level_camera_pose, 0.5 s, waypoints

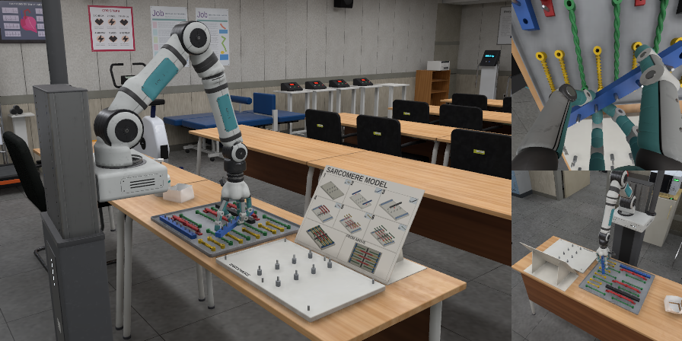R -77 599 1674, -1 100 0, 92 1 -40, 18, tips 0 -17 145, 88 -29 145, 9 14 145, -9 14 145, -88 -29 145. Base. Camera 1404, 0 24 97, 100 1 0
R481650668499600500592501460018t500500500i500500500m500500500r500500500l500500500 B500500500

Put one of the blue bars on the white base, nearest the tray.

R496651645500600500566500425003t500528479m490475483r511475483
